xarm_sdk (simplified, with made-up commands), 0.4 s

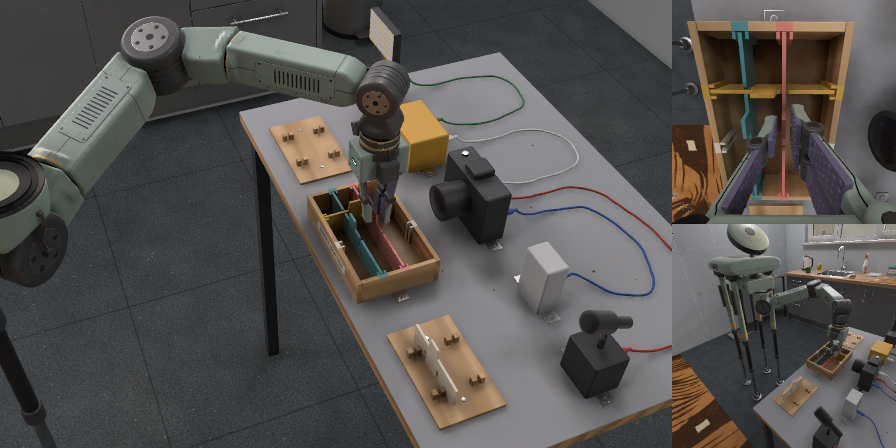R 779 74 68, 0 0 -100, 99 14 0, 14. Camera 453 -882 1029, 19 69 -70, 97 -25 2
arm.set_servo_cartesian([779.2, 74.3, 67.9, -179.8, 0.1, 98.2])
arm.set_gripper_position(99)

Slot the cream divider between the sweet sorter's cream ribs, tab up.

arm.set_servo_cartesian([779.7, 72.1, 95.8, -179.8, 0.2, 97.2])
arm.set_gripper_position(142)
